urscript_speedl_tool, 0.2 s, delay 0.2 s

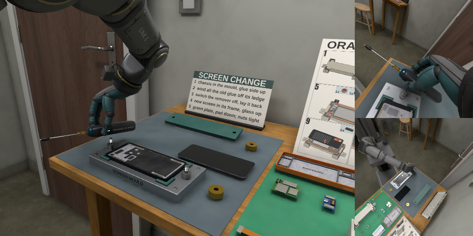R -174 226 536, -18 95 -27, -72 6 69, 21, tips 12 21 104, 19 55 105, 5 55 105. Base. Camera 286, 1 34 94, 100 -2 0

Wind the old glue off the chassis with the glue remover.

speedl(in_tool([-0.022, 0.007, 0.056, -0.01, 0.05, -0.04]), a=5)
rq_move(236)
set_thumb([0.000, 0.000, 0.000])
set_index([0.000, 0.000, 0.000])
set_middle([0.000, 0.000, 0.000])
set_base([0.000, 0.000, 0.00])
